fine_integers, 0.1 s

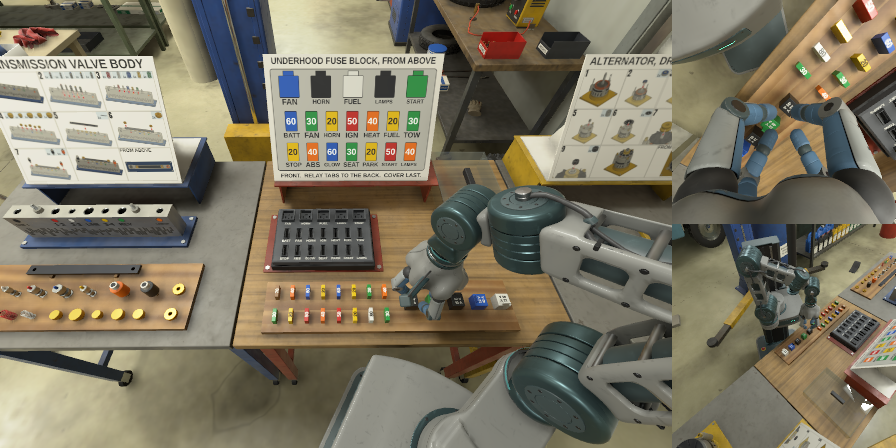R 295 154 104, 0 -1 -100, 87 49 -1, 33, tips 0 -26 157, 26 0 158, 0 26 158, -26 0 158. Base. Head 29 54. Camera 4 199 678, 51 28 -81, 48 -88 0
29478,15406,10439,15835,27050,-172,3291,0,-2615,15723,2598,0,15762,0,2576,15760,-2591,0,15760,0,0,0,5053,9503

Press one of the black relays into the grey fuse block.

29353,16271,8831,15817,27137,-30,3266,0,-2606,15806,2647,0,15770,0,2573,15770,-2644,0,15769,1,1,0,5049,9503
